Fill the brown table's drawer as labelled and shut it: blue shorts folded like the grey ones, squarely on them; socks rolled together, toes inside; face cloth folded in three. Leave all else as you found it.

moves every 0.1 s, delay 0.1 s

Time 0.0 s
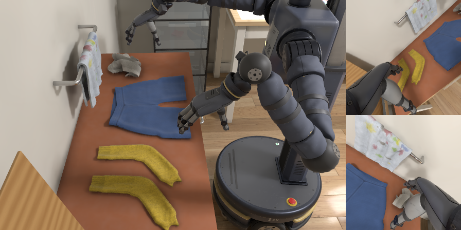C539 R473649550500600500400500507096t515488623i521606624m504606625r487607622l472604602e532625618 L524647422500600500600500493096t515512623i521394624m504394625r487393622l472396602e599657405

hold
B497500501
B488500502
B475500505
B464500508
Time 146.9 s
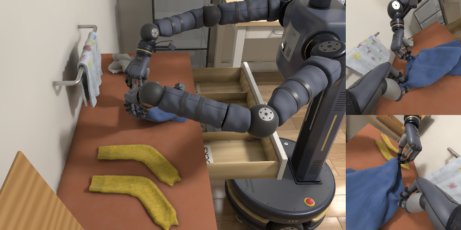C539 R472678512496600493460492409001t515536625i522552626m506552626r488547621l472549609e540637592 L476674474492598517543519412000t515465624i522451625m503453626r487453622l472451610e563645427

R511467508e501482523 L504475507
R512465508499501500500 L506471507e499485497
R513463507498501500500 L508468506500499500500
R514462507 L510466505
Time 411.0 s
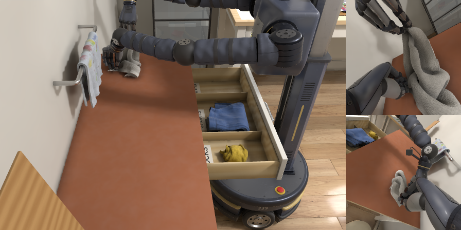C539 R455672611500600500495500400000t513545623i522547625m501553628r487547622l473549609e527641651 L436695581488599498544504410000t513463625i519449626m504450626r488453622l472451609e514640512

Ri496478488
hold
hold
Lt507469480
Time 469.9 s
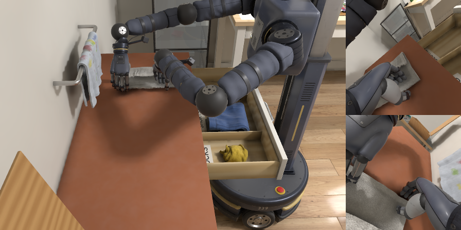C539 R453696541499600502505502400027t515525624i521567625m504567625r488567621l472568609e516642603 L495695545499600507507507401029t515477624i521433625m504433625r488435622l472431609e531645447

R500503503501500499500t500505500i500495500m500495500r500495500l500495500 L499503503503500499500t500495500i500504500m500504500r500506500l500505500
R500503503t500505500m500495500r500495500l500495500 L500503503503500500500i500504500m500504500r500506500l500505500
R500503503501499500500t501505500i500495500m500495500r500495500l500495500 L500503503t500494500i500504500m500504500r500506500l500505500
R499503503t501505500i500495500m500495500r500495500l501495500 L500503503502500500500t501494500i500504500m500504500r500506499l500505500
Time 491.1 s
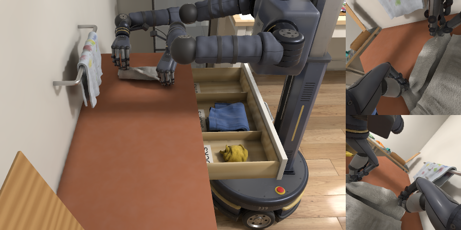C539 R452681556503587451505451413000t515538625i522554627m507553627r488547622l472549609e520651626 L492695549501600503542497591000t513457624i521457623m501449626r488453622l472451610e512628494

Lt508462477
L501504500
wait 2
L501503500500501499500
Re500501500 L502502501499501499500e500493503
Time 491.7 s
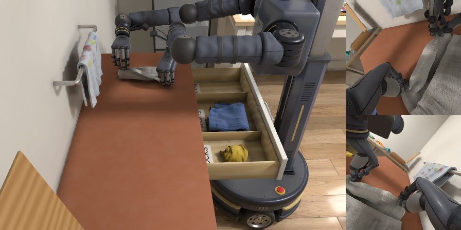C539 R452681556502587452505451413000t515538625i522554627m507553627r488547622l472549609e520651626 L492695548501600503542497591000t513455623i521456623m505449627r488453622l472451610e512628494

L502499502498502500500e500489508
L502494503497502501500e500488509
Re500499500 L503491503497502501500e501486508
L502490503497503502500e501485509
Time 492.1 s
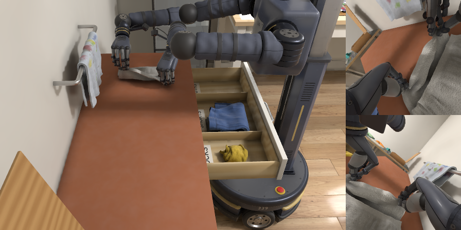C539 R452681556503587452505451413000t515538625i522554627m507553627r488547622l472549609e520651626 L493694549501600501544499590000t513454623i521456623m505449627r488453622l472451610e511624496

L502490504496503502500e502486511
L502489505495502503500t508467480
L503491506494502503500
L502490506494502504500
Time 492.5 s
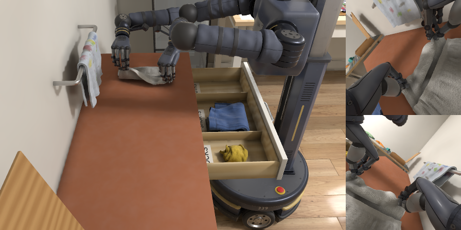C539 R452681556503587451505451413000t515538625i522554627m507553627r488547622l472549609e520652626 L494689551496600493547507588000t512452622i521457623m505448628r488453622l472451610e512618502

L502491507494502504500t508468479m500517490
L502492508494502504500e501502514
L503492508494502504500e502500515
R500500500 L503492508494502504500t509469480e504493518
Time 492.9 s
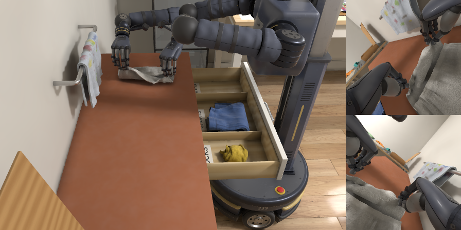C539 R452681556503587451505451413000t515538625i522554627m507553627r488547622l472549609e520651626 L494686553491599486549517586000t512451621i521457623m505448628r488453622l472451610e513617507

L503492508494502504500e506488521
L503493508494501503500t503508503i500492502m500502497r500496500l500496500e507487522
L502495507495501502500e506491517
L501497505497501502500t505492497i499501499m500507496e504495512
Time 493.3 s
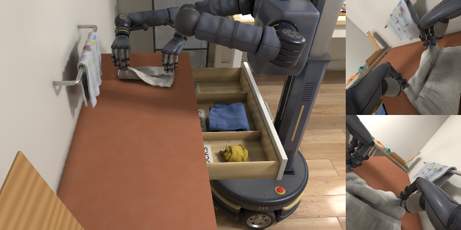C539 R452681556503587451505451413000t515538625i522554627m507553627r488547622l472549609e520651626 L495682556486596477550527582000t512451622i521456623m504447628r488453622l472450610e515613516

L501498503498501501500t508471483i498515492m501513492
Lt506478488i499512495m500511494
Lt505488494i500506498m500509496
Lt504497498i502501500m499507497
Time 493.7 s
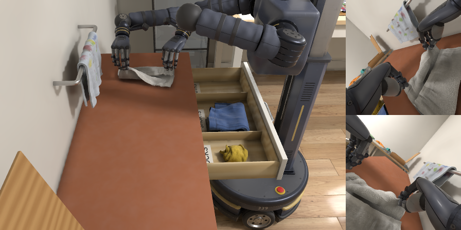C539 R452681556503587451505451413000t515538625i522554627m507553627r488547622l472549609e520651626 L495681558484595473550531581000t510450621i519455623m503445627r488449622l472447610e516611519

Lt504506502i504496502m501504499
Lt502505501
Lt502505501i501495502m500501499r500499500l500499500
R500500502 L500500499501499500500t501515502i502488503m499490501r499490501l498490502
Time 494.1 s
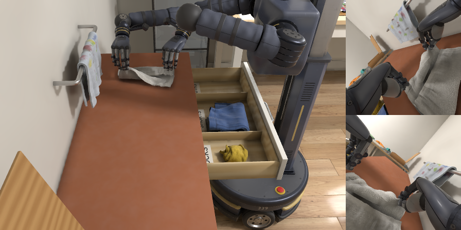C539 R452681556503587451505451413000t515538625i522554627m507553627r488547622l472549609e520651626 L495681558484595474550531581000t511453621i522453625m503447627r488449622l472447610e516611519

R500500504 L500500497502499499500t501530503i503470504m498473502r499479501l498480502
R500500506501500500500 L500499494503498498500t501536502i503467502m500471500r500469500l500472500
R500501507 L500499492505497497500t501527500i501472500m501481498e495505484
R500501509501500500500 L500499491505497497500i499484498m502490497l501488498e495505482
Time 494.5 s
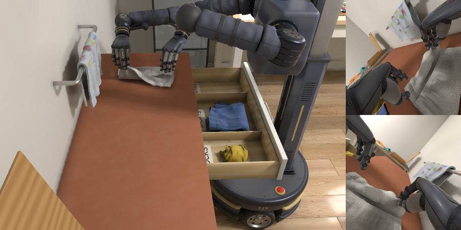C539 R452681558503588452505452412000t515538625i522554627m507553627r488547622l472549609e520651627 L495681556486596477549527583044t513483624i525426629m502421628r487425623l470424611e515611517

R499501509502500500500 L500500490505497497500t501505500i497493497r500495499l502493498e496503483
R500500509 L500499491505497498500e496503481
R500500509501500500500 L500499491505497498500e497501483
R500501509501500500500 L500499491505497497500i499500500l500499500e499495485
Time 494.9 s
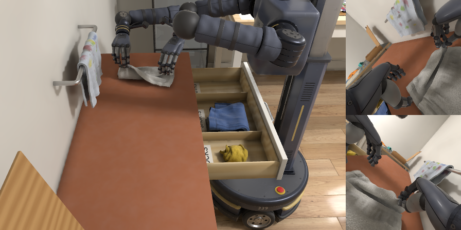C539 R452682562502589454505454411000t515538625i522554627m507553627r488547622l472549609e520651629 L496681552491598484546518587061t514492624i523415626m504415626r487416621l473414609e514613509

R500500509501500500500 L500499491505497497500t501499500i499500500e500492486
R500500509501500500500 L501499491505498497500t501499501e500493485
R499500508501500500500 L501499492504498498500m500501499e501492488
R500501505 L500500494503498498500e502490493
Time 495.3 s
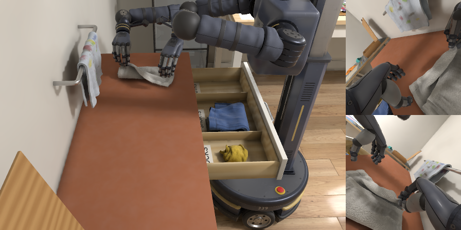C539 R452682566502590456505455411000t515538625i522554627m507553627r488547622l472549609e521650631 L496681548496600492543509590061t514491624i522415626m504415626r487416621l472413609e514610501

R500500503501500500500 L500500497e502491497
L500499499501499499500
hold
L500500500500500500500
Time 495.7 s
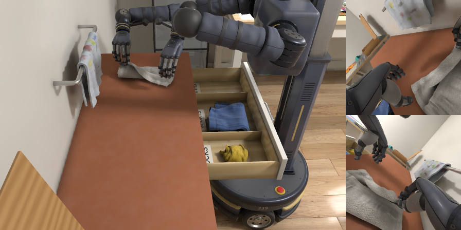C539 R452682567502590456505456410000t515538625i522554627m507553627r488547622l472549609e521650631 L496681548497600494542507591060t514491625i521415626m504416625r487416621l472413609e514607500

hold
L500500500
Lt501499500i500502500m500502501r500503500l500503500
L498501500t501496500i500504500m500505501r500505500l500506500
L495503500501500500500m500505500r500505500e501496501
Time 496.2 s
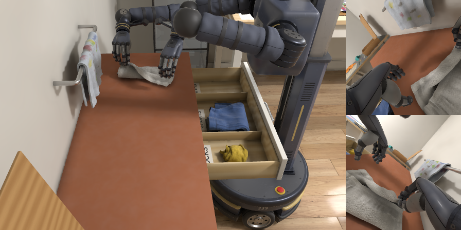C539 R452682567502590456505456410000t515538625i522554627m507553627r488547622l472549609e521650631 L496681548497600494542507591059t515490625i521416626m504417626r487417621l472415609e514608500

L491506501502501499500i500505500m500505500r500504500l500504500e501496500
L488508502503501498500t500496500i500504500e499503498
L487511501503500498500t500498500i500501500m500501500
L488513501504500499500t500488498i499506499m500504499
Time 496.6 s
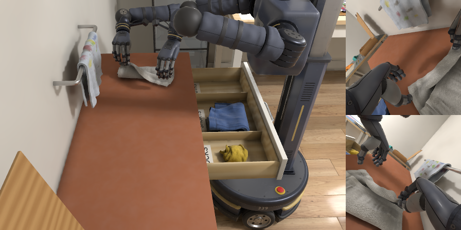C539 R452682567502590456505456410000t515538625i522554627m507553627r488547622l472549609e521650631 L493683548499600496543504590050t515486625i521421626m504422626r487421621l472420609e514607500

L491514501504501499500t500498500i500501500m500500499
L495514500503501498500
L498515500502501499500i500498500m500498500
L499515500
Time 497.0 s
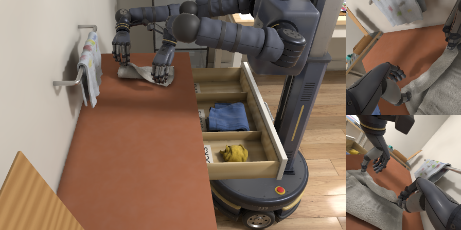C539 R452682567502590456505456410000t515538625i522554627m507553627r488547622l472549609e521650631 L489689549501600501543498590043t515481624i521424626m504423625r487422621l472420609e513612498

L500512500t500501500
L501508500
L501504500
hold
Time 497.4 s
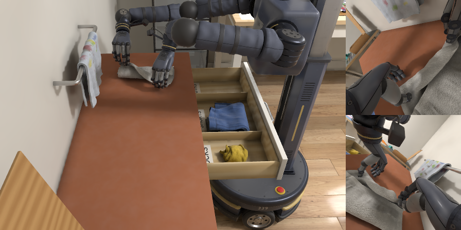C539 R452682567502590456505456410000t515538625i522554627m507553627r488547622l472549609e521650631 L488695549501600502544498590046t515483625i521423625m504423625r487422621l472420609e512615499

L500500500
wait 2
L500501500
L500502500
L500502500
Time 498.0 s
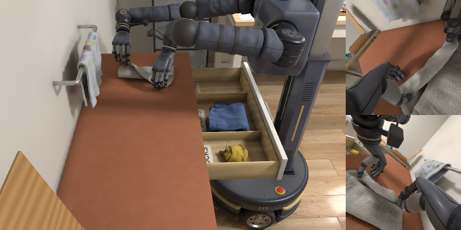C539 R452682567502590456505456410000t515538625i522554627m507553627r488547622l472549609e521650631 L488695549501600502544498590046t515483625i521423625m504423625r487422621l472420609e512616499

L500502500
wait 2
L501502501t500497499i500502500m500502500r500502500l500503500
L502502502t500495500i500505500m500504500r500505500l500505500
L502501503m500504500l500505500
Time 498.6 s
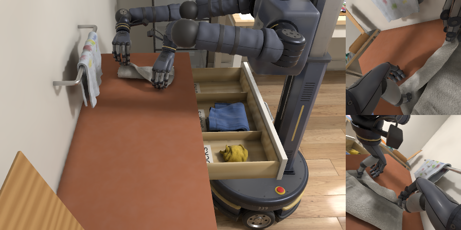C539 R452682567502590456505456410000t515538625i522554627m507553627r488547622l472549609e521650631 L489696549501600502544497590044t515482624i521423625m504424625r487423621l472422609e512616499

L501501503t500496500i500505500m500504500r500505500l500505500
L501502502t500496500i500505500m500504500r500505500l500505500
L502502502t500496500i500505500m500504500r500505500l500505500
L502501502i500505500m500504500r500505500l500505500
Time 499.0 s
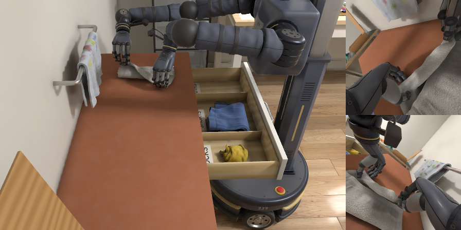C539 R452682567502590456505456410000t515538625i522554627m507553627r488547622l472549609e521650631 L489696550501600502544497590033t515477624i521430625m504429625r487429622l472428609e512616500

L502502502t500497500i500505500m500504500r500505500l500505500
L502502503t500496500i500505500m500504500r500505500l500505500
Li500505500m500504500r500505500l500505500
L501501502t500497500i500505500m500504500r500505500l500505500
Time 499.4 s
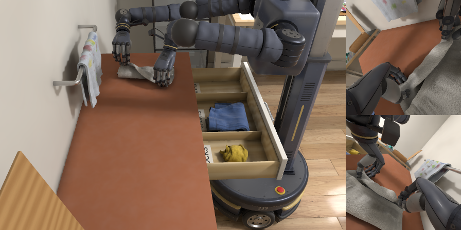C539 R452682567502590456505456410000t515538625i522554627m507553627r488547622l472549609e521650631 L490696552501600502544497590022t515472624i521436625m504434625r487435622l472434609e512616501

L502501503t500497500i500505500m500504500r500505500l500505500
L502502503t500497500i500505500m500504500r500505500l500505500
L502502503t500498501i500505500m500504501r500505500l501505500
Lt500498501i500506500m500504501r500505500l501505500
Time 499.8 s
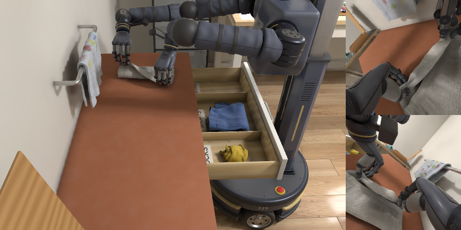C539 R452682567502590456505456410000t515538625i522554627m507553627r488547622l472549609e521650631 L490696553501600502544498590013t515468624i521441626m504438625r487441622l472441609e512617502

L501501502t500498501i500506500m500505500r500505500l500505500
L502502503t500496500i500508499m500506499r500505500l500505500
L502502503t500495500i500509498m500506499r500505500l500505500
Lt501494500i500507498m500506500r500505500l500505500
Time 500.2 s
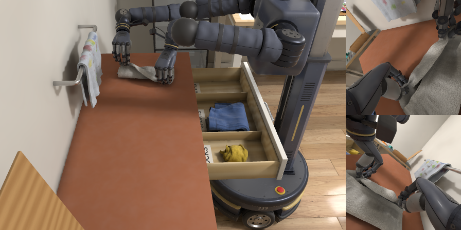C539 R452682567502590456505456410000t515538625i522554627m507553627r488547622l472549609e521650631 L491695554501600502544498590006t514465625i522444627m504444625r487447622l472447609e512617503

L501502501t501494500i499504499m500505500r500505500
Lt502497499m500505500
Lt502496499i499504499
Lt503480493i499513495m501506497
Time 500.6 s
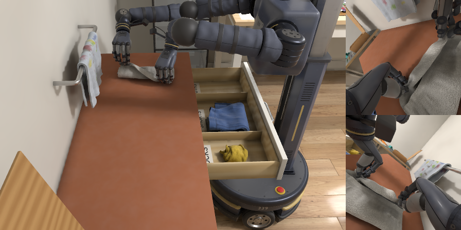C539 R452682567502590456505456410000t515538625i522554627m507553627r488547622l472549609e521650631 L491695554501600502544498590002t513464625i521446627m503448626r487452622l472451609e512617503

Lt505465485i498521491m501509495
Lt507455475i497526487m501512493
hold
Lt507457475i497527487m503513493
Lt508457475
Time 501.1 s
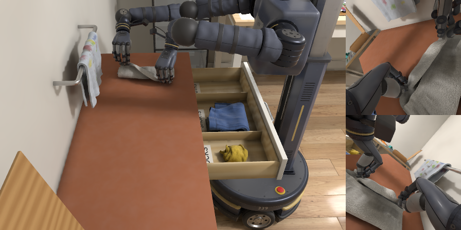C539 R452682567502590456505456410000t515538625i522554627m507553627r488547622l472549609e521650631 L491695554501600502544498590000t513461625i521447626m501449626r487453622l472451609e512617503

L500501500
R500501500 L501499500499499500500t508456475i497527486m504513493
L501496500e501495504
R500501501 L501492501498499501500
R500501501 L502490502497498502500
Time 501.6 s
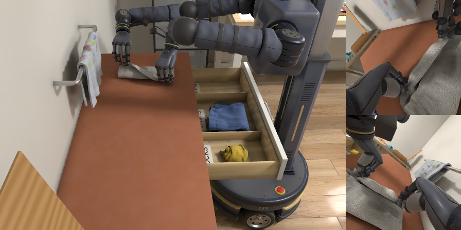C539 R452682567502590456505456410000t515538625i522554627m507553627r488547622l472549609e521650631 L491694554501600501543499590000t513460625i522447626m501449626r487453622l472451609e513615505

R500501501 L503489503497498502500e501499506
R500501501 L502490504497497501500e500505505
R500501501 L502491504497496501500e500506507
R500501501 L503491505497495501500e500506508
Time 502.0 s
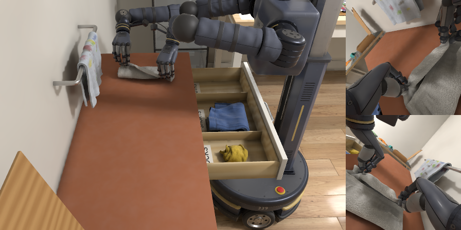C539 R451683568502590456505456410000t515538625i522554627m507553627r488547622l472549609e521650631 L492690555499600496539504592000t513460625i522447627m501449626r487453622l472451609e513616507

R501502502 L504492507497494501500e501506511
L503493508497494501500e501508512
R500501502 L503493509497495501500e501509512
L503495507498496501500e501506511
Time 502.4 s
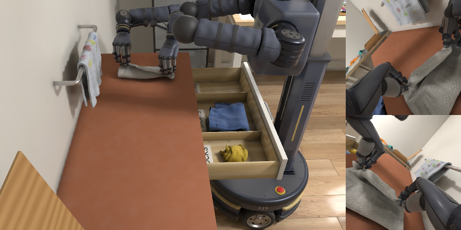C539 R452683568502590456505456410000t515538625i522554627m507553627r488547622l472549609e521650631 L493686558498600492531508595000t513460625i522447626m501449626r487453622l472451609e513619512

L503498505499497501500e502500508
L501499503
L500499501
hold
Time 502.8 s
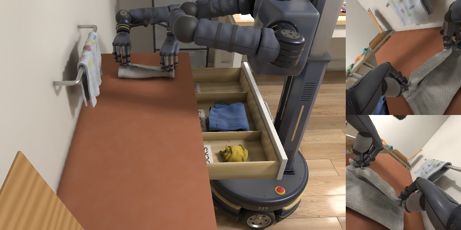C539 R452684569502590456505456410000t515538625i522554627m507553627r488547622l472549609e521651631 L494685560497599490527510596000t513460625i522447626m501449626r487453622l472451609e514619514

hold
R500501501499500500500 L500500501
R500502502498500500500 L501500503499499501500
R500503504497500500500 L502501507499499502500
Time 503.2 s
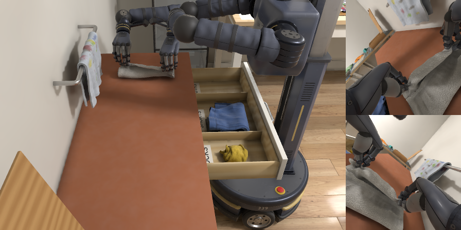C539 R451683569502590456505456410000t515538625i522554627m507553627r488547622l472549609e521651631 L494685560497599490528510596000t513460625i522447626m501449626r487453622l472451609e514619514

R499503505496500500500 L502501509499500503500
R499504506495500500500 L501502509499500503500
R499504505494500499500 L501502509499499503500
R499505505494500499500 L502503509499499503500e504499513
